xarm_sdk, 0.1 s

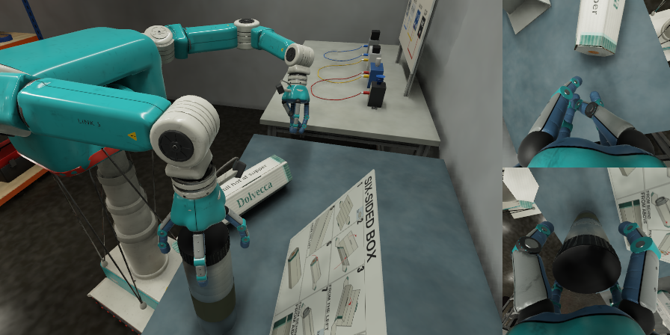R 622 -244 1034, -1 -1 -100, 57 -82 1, 115, tips 0 -64 123, 64 0 123, 0 64 123, -64 0 123. L 541 302 960, 18 -47 -86, -84 -52 11, 0, tips 0 -21 112, 18 0 130, 0 -24 130, -18 0 131. Base. Camera 854 -472 1430, -42 68 -60, 86 51 -2
right.set_servo_cartesian([622.0, -243.8, 1034.3, 179.7, 0.7, 34.8])
right.set_gripper_position(772)
right.move_thumb(0.0, -64.3, 123.4)
right.move_index(64.1, 0.0, 123.2)
right.move_middle(0.0, 63.6, 123.0)
right.move_ring(-63.7, 0.0, 123.4)
left.set_servo_cartesian([541.0, 301.8, 960.4, 172.8, -29.5, -54.6])
left.set_gripper_position(0)
left.move_thumb(0.0, -21.1, 111.8)
left.move_index(17.9, 0.0, 130.2)
left.move_middle(0.0, -24.3, 130.1)
left.move_ring(-18.0, 0.0, 130.7)
base.move(0.0, 0.0, 0.0)

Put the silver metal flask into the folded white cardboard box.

right.set_servo_cartesian([620.3, -244.9, 1035.2, 179.7, 0.6, 34.8])
right.set_gripper_position(754)
right.move_thumb(0.0, -61.3, 123.4)
right.move_index(61.5, 0.0, 123.2)
right.move_middle(0.0, 60.8, 122.9)
right.move_ring(-61.8, 0.0, 123.4)
left.set_servo_cartesian([541.3, 300.4, 961.0, 172.8, -29.5, -54.6])
left.move_thumb(0.0, -23.2, 109.8)
left.move_index(18.0, 0.0, 130.2)
left.move_middle(0.0, -21.3, 130.0)
left.move_ring(-18.6, 0.0, 130.9)
